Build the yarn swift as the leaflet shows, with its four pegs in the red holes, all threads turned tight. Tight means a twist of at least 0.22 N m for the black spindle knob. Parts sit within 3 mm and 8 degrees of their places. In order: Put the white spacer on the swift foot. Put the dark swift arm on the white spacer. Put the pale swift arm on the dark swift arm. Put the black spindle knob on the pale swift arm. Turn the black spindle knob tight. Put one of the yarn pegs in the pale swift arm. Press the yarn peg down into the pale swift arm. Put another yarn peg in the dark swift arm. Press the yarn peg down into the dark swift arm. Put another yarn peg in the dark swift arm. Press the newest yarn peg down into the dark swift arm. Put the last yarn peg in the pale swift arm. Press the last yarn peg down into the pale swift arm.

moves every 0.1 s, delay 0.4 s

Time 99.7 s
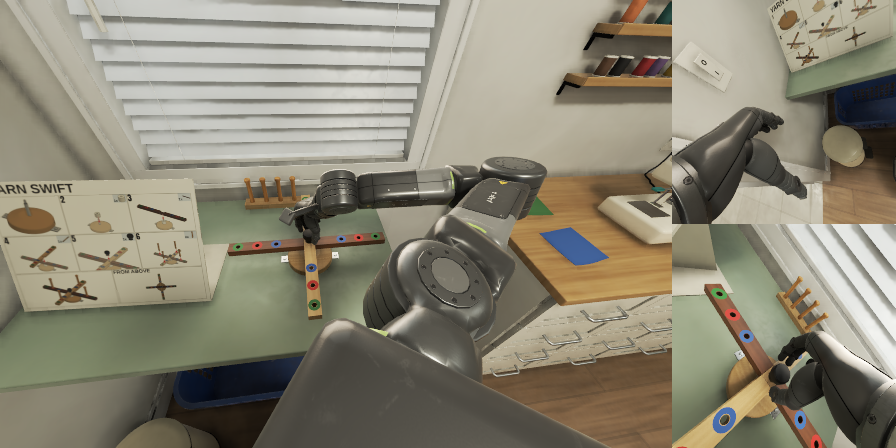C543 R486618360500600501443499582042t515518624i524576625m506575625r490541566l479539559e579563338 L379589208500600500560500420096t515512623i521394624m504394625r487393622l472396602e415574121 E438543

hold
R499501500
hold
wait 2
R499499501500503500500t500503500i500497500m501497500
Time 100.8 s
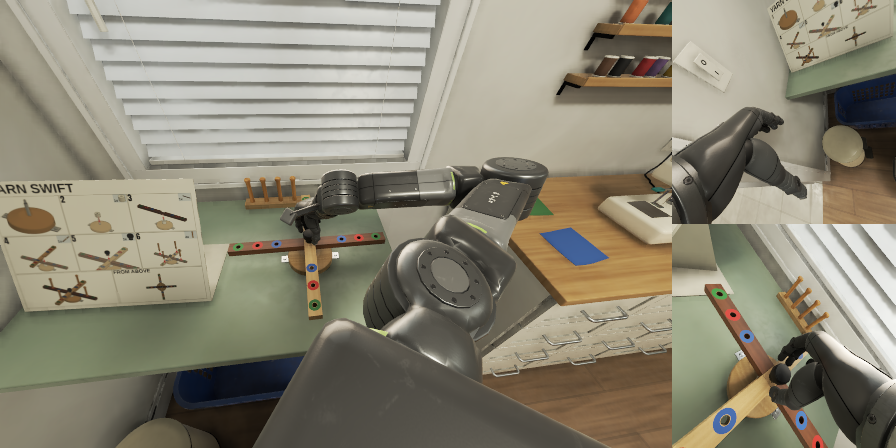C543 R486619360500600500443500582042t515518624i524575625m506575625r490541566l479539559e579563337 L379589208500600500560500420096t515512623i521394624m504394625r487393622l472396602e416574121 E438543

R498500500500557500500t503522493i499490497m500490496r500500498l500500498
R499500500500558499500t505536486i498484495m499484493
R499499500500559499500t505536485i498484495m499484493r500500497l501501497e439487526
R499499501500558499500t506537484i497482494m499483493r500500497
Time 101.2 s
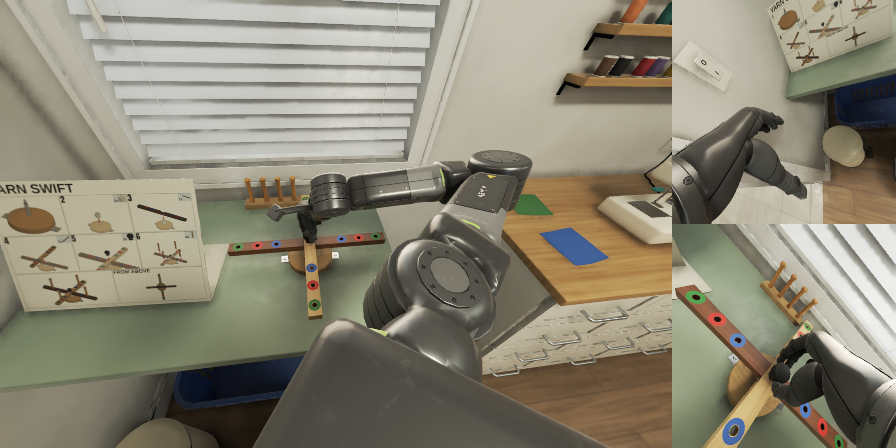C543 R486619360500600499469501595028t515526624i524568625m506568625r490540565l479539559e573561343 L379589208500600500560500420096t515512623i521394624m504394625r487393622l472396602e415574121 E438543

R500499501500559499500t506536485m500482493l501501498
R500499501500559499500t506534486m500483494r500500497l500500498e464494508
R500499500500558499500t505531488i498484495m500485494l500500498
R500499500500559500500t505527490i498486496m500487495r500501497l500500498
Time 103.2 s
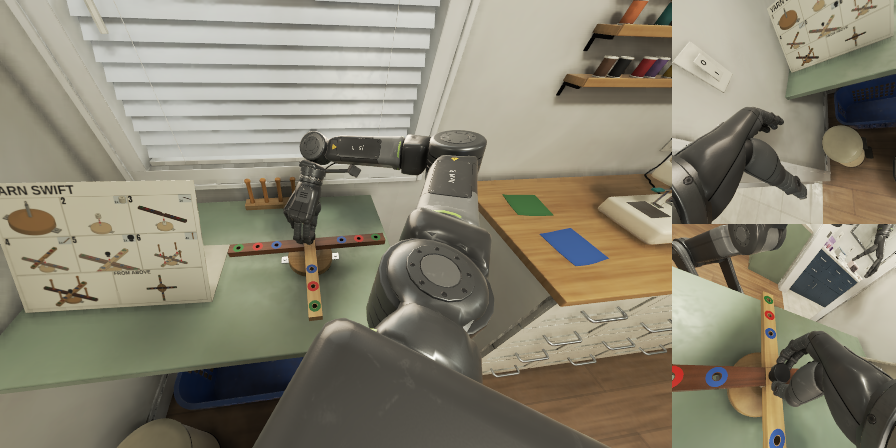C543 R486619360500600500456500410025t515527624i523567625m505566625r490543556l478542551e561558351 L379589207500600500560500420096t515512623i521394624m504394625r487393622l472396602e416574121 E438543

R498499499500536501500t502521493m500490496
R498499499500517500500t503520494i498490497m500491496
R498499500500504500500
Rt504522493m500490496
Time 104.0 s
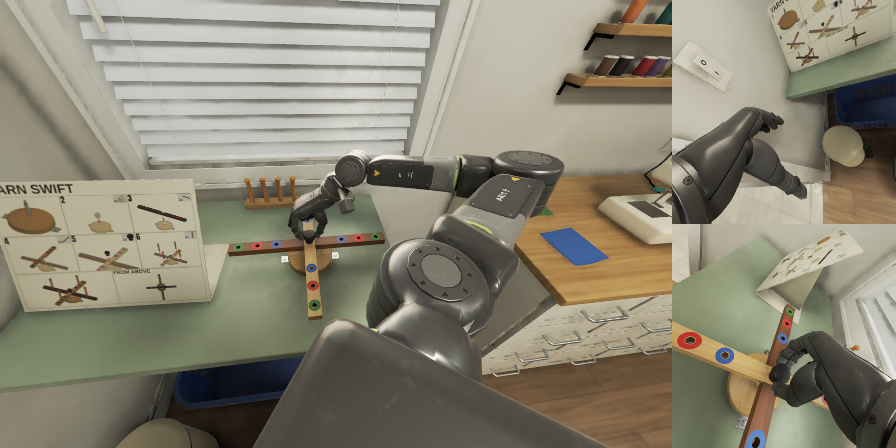C543 R486619360500600500400500499025t514526624i524567625m505567625r490543556l478542551e582559335 L379589208500600500560500420096t515512623i521394624m504394625r487393622l472396602e416574121 E438543

R499500499500470499500t499499500i500501500m500502500
R499500500500456499500t499499500i500502500m500503500
R499500500500446500500t499498500i500503500m500503500
R499500501500442500500t500493500i500506500m500506500r500499502l500499502
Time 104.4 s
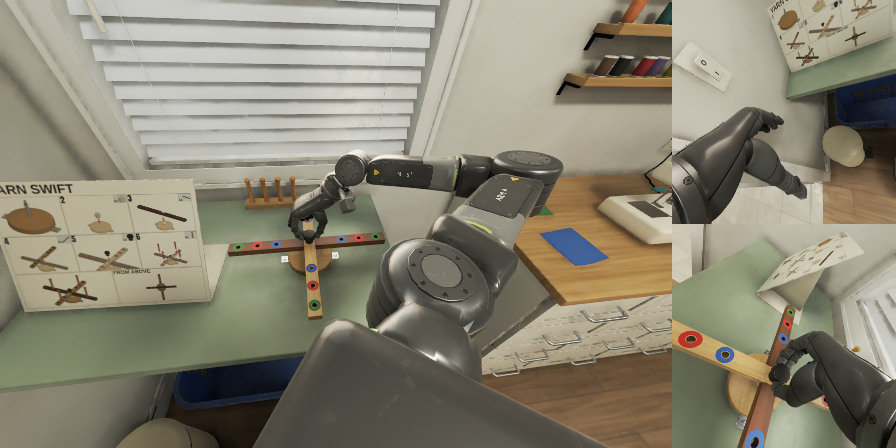C543 R486619360500600500400500498026t515526624i524567625m505567625r490543556l478542551e581559336 L379589208500600500560500420096t515512623i521394624m504394625r487393622l472396602e416574121 E438543

R499500500500441500500t500494500r500499504
R499500500500440500500t500496500i500504500m501504500r500497505l501498505
R499500500500440499500t500499500r500499506l500499503
R499499500500440499500l501498504
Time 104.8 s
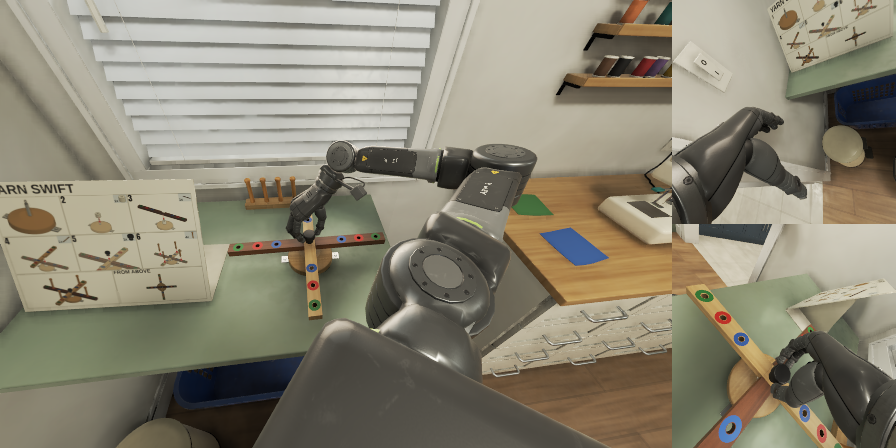C543 R486619360500600500410500456031t515523624i524569625m505569625r490543556l478542551e573559343 L379589208500600500560500420096t515512623i521394624m504394625r487393622l472396602e416574121 E438543

R500500500501440499500r500501503l501498503
R500500500501441500500r500500502l501499503e461497512
R500500500501441499500t500501500r500500502
R500499500501441499500
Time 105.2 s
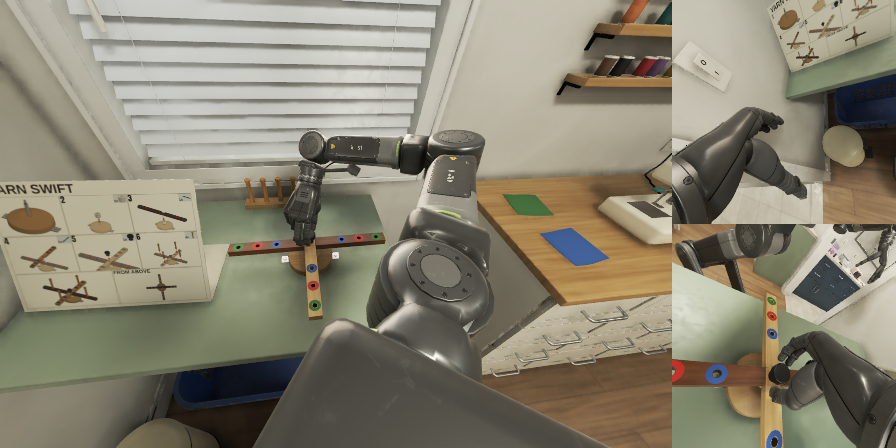C543 R486619360499600500479500402042t515518624i524575625m506575625r490540561l478540555e556558353 L379589208500600500560500420096t515512623i521394624m504394625r487393622l472396602e416574121 E438543

R500499499500440499500
R500499499500441500500l500500501e487496502
R500499500500440500500
R500499500500441500500e498493500
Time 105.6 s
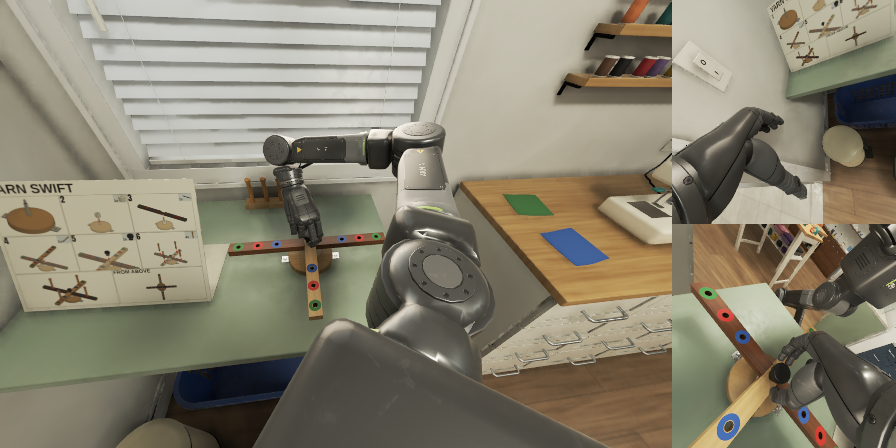C543 R486619360499600500556500417042t515518624i524575625m506575625r490541565l479539559e541557358 L379589207501600500560500420096t515512623i521394624m504394625r487393622l472396602e416574121 E438543

R500500500500440499500
R500499499500441500500
R500500499500440500500
R500499500500441500500
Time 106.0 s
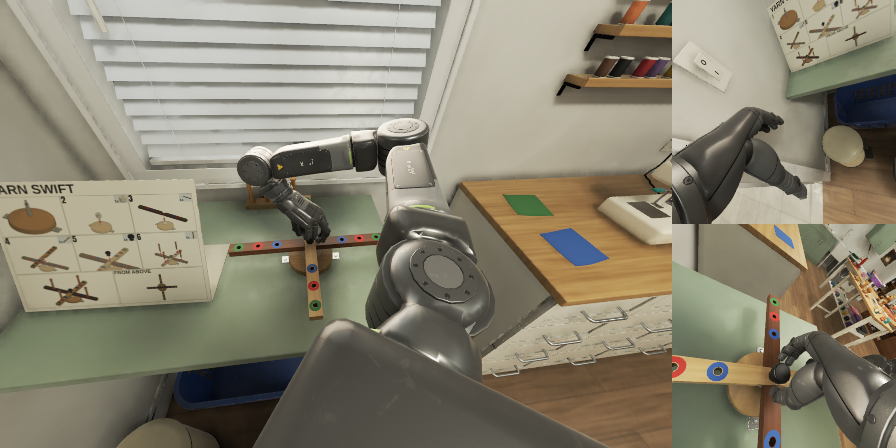C543 R487619360500600500596500473042t515518624i524575625m506575625r490541566l479539559e535556359 L379589208501600500560500420096t515512623i521394624m504394625r487393622l472396602e416574121 E438543

R500499500500441500500
R500499500500441500500
R500500500501441500500e561512473
R500499500501441501500
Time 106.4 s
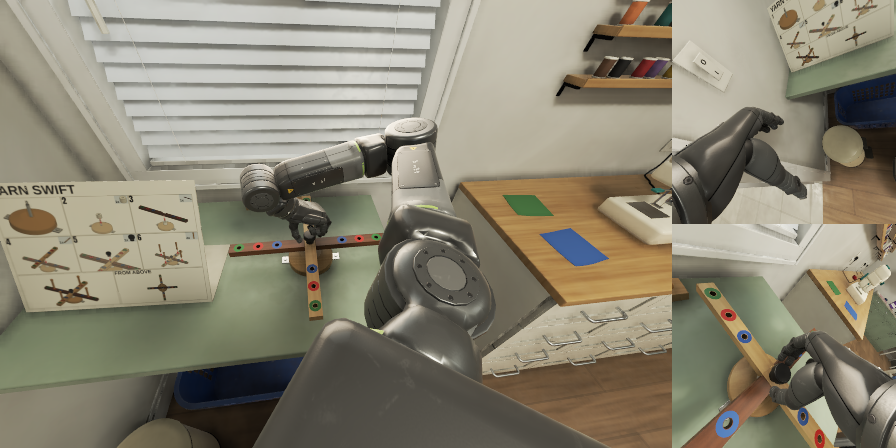C543 R486620360500600499580500560042t515518624i524575625m506575625r490541566l479539560e540556358 L379590208501600500560500420096t515512623i521394624m504394625r487393622l472396602e416574121 E438543

R500499500500442501500e563516459
R500498501500444500500
R500499501501463501500e534509472 Le500501500
R500499502501483501500
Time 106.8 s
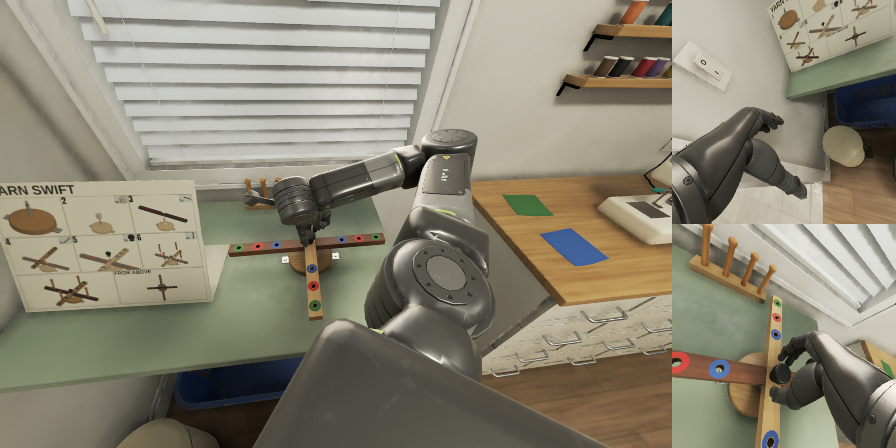C543 R486619360501600499513501599042t515518624i524575625m506575625r490541566l479539560e559558352 L379589208501600500560500420096t515512623i521394624m504394625r487393622l472396602e416574121 E438543

hold
hold
hold
R499499500499504500500t500505500i500495500m500495500
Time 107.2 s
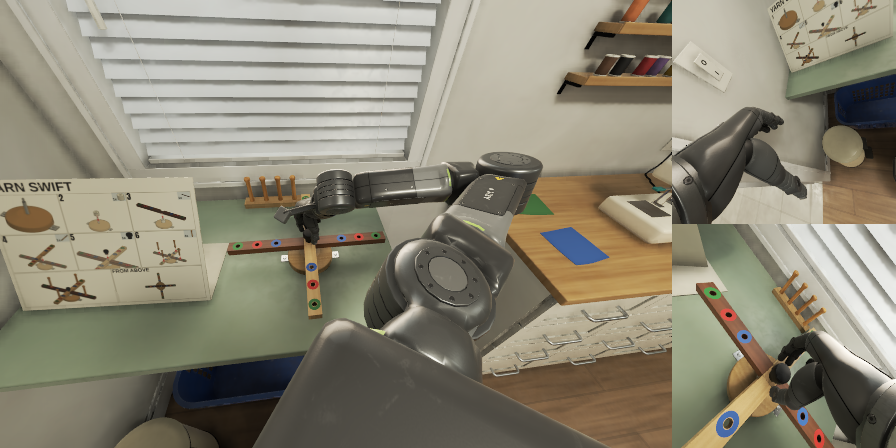C543 R487618359501600501446500584042t515518624i524575625m506575625r490541566l479539560e578562338 L379588207500600500560500420096t515512623i521394624m504394625r487393622l472396602e415574121 E438543

R499499500499507500500t500510500i500489500m500490500
R499499500500513500500t501509498i499496499m500496499r500500499l500501499
R499500500500521500500t501500500i500499500m500499500r500499500l500501500
R499501500500536500500t501506499i499496499m500497499
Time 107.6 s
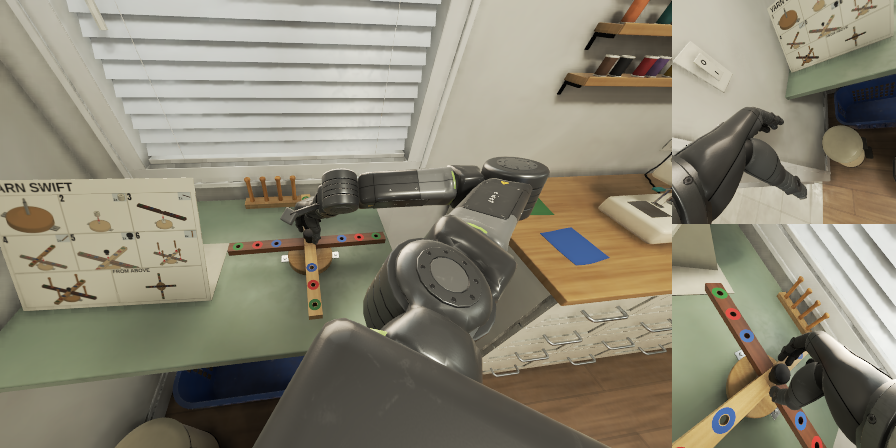C543 R487618360500600501443500582042t515518624i524575625m506575625r490541566l479539560e580563337 L379589207501600500560500420096t515512623i521394624m504394625r487393622l472396602e416574121 E438543

R498500500500549500500t502521495i499487498m499489497r500500498l501500498
R498500501500556499500t504534487i498481495m499483494r500500497
R499500501500558499500t505537484i498481493m499482492r500500497
R500500501500558499500i497481493r500500497l501500497e441487525
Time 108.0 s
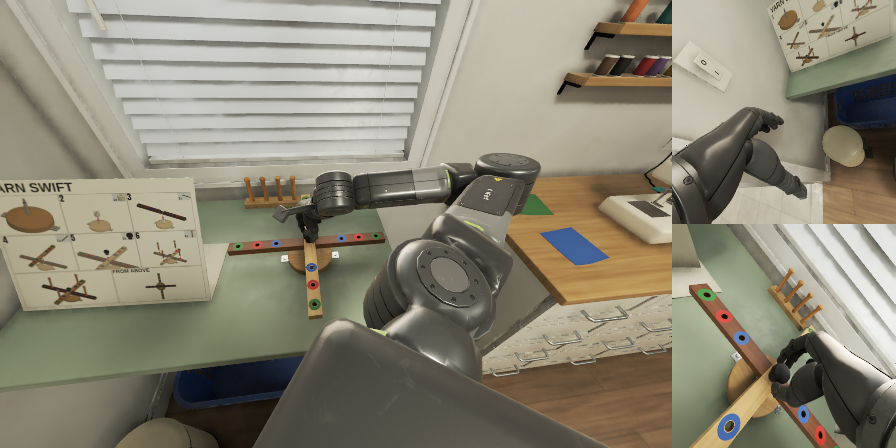C543 R487618360500600500457500590030t515525624i523569625m506570625r490540565l478539559e576562340 L379588207500600500560500420096t515512623i521394624m504394625r487393622l472396602e415574121 E438543

R500500500500559499500t505535486i497482494m500483494r500500497
R500500500500559499500t505531488i497484495m500485495r500500497
R500500500500558500500t504528490i498486496m500487495r500500497l500500498e467493508
R500500500499558500500t504523493i498488497m500489496l500500498
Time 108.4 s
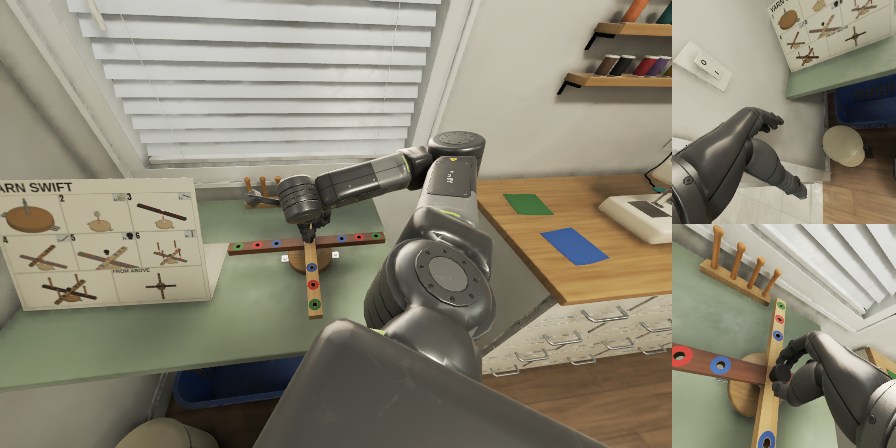C543 R487618360499600500525500597024t514527624i524566625m506567624r490540563l479539557e556558353 L379589207500600500560500420096t515512623i521394624m504394625r487393622l472396602e416574121 E438543

R500500500499558500500t503519494i498489497m500490497r500501497l500500498
R500500500499557500500t503516495i498491497m500492497l500501498
R500500500500558500500t502514497i499492498m500493498
R500500500500558500500r499501499
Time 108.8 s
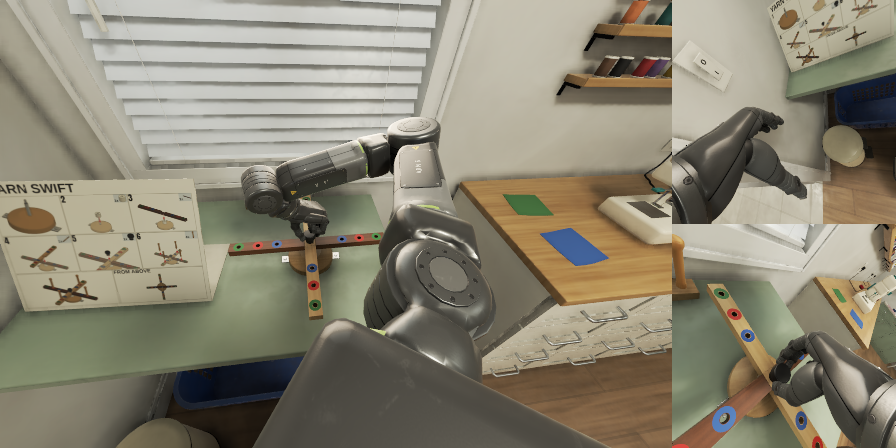C543 R487619360500600501586500550024t514527624i524567625m506567625r490540560l479540554e539555359 L379589208501600500560500420096t515512623i521394624m504394625r487393622l472396602e416574121 E438543

R500500499500558500500t502520494i498488497m500490496r499502499l500501499
R500500499500558500500t502522493m500489496e519501497
R500500500500558500500t502521493
R500500499501558501500i498489497m499490497r500501500
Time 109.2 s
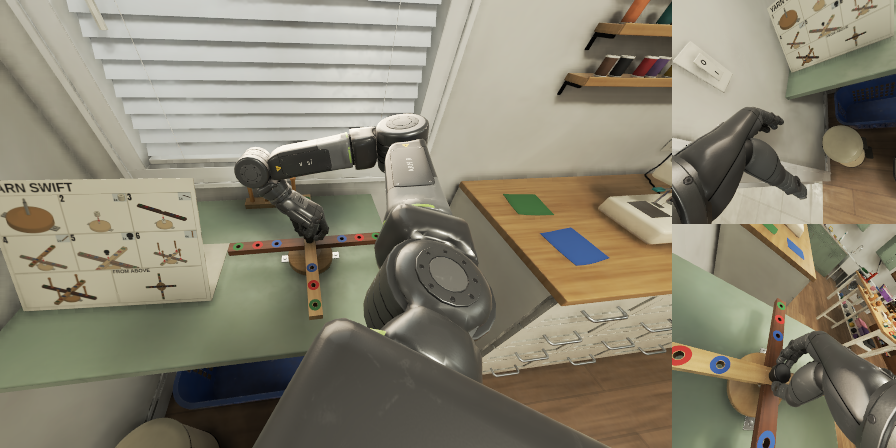C543 R487619360500600500597500474026t515527624i524567625m506567625r490541557l479540552e535555359 L379589207500600500560500420096t515512623i521394624m504394625r487393622l472396602e416574121 E438543

R500500499501557501500
R500500499500557500500
R499500499500557500500
R499500500500558500500
